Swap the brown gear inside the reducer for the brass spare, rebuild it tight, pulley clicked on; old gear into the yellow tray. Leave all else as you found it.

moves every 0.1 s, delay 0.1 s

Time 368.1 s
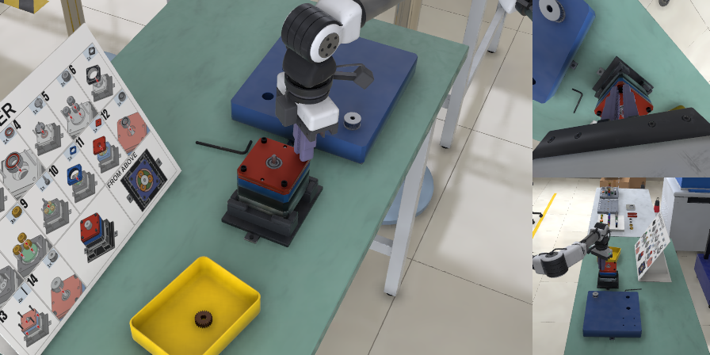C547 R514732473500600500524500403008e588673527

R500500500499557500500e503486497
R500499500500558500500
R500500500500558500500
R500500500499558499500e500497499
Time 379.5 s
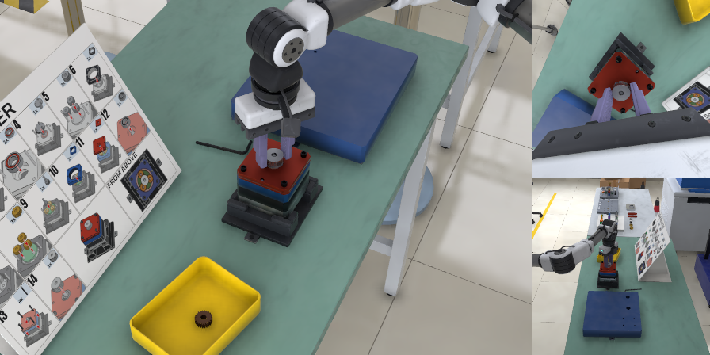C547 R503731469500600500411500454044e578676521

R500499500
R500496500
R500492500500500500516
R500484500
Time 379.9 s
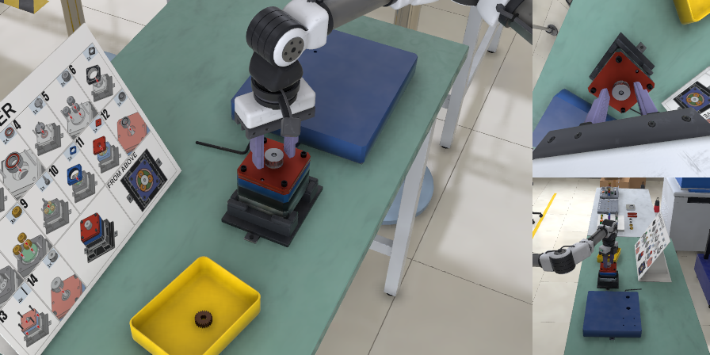C547 R503730470500600500411500454044e578676521

R501476500e502486497
R505467499e505481497
R512460498e509479499
R522457497e515478503
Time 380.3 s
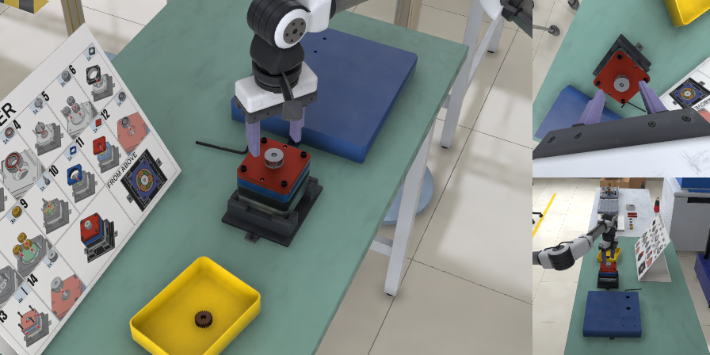C547 R503721469500600500411500454060e579671520

R531457496e520477505
R536460495e523479507
R538464495e524482507
R534472496e521486506
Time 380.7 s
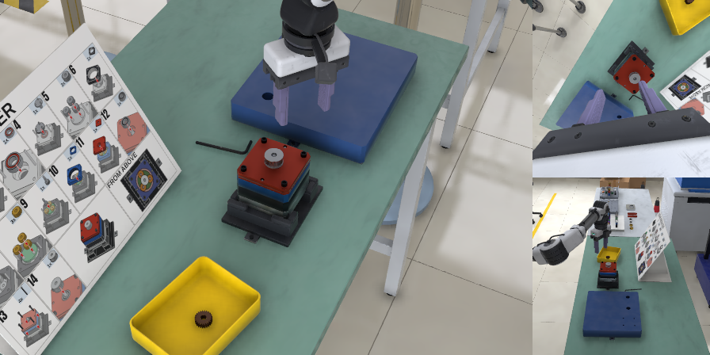C547 R517701468499600500411500455060e589660522

R527481496e517490505
R518490497
R511497498
hold
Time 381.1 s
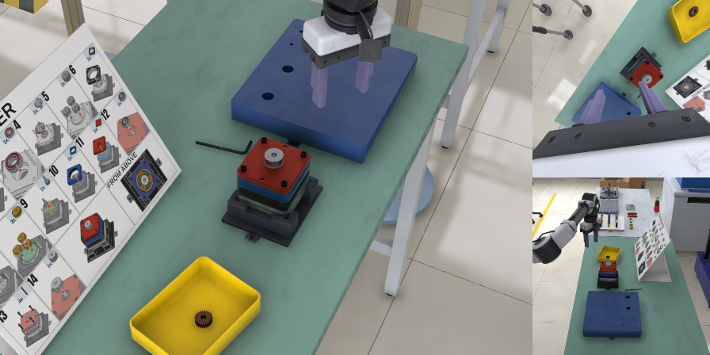C547 R526695466499600500411500455060e594657524

hold
R500500500
hold
hold
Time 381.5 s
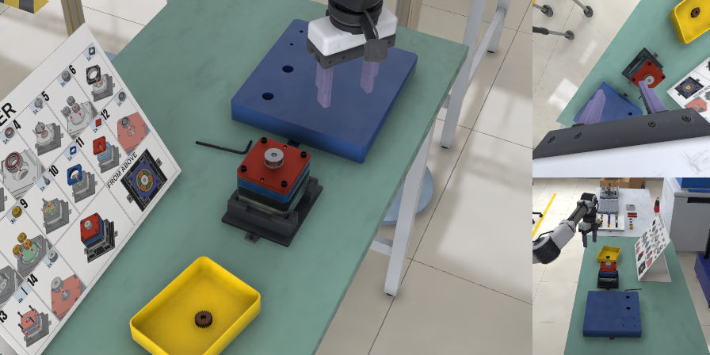C547 R527695466500600500411500455060e594657524

hold
hold
hold
hold
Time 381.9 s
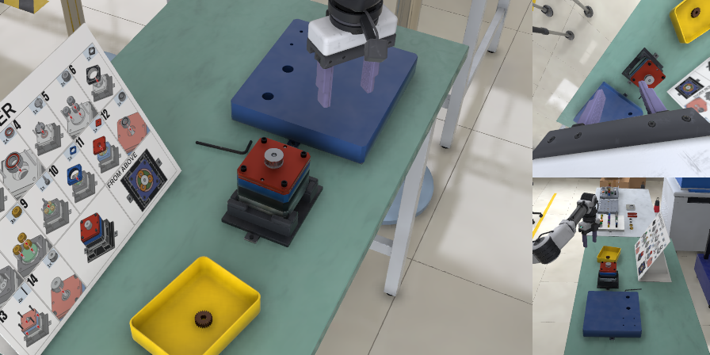C547 R527695466500600500411500455060e594657524

hold
hold
hold
hold
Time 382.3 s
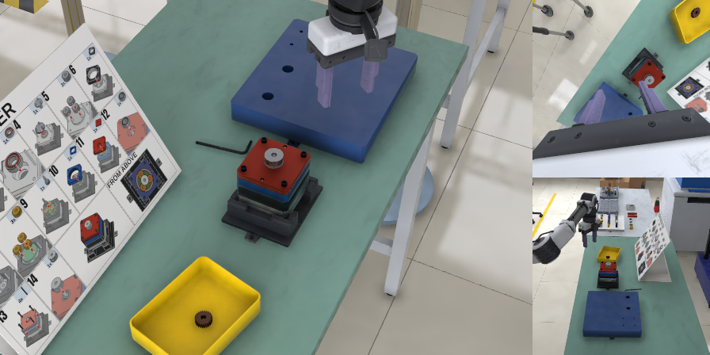C547 R527695466500600500411500455060e594657524

done
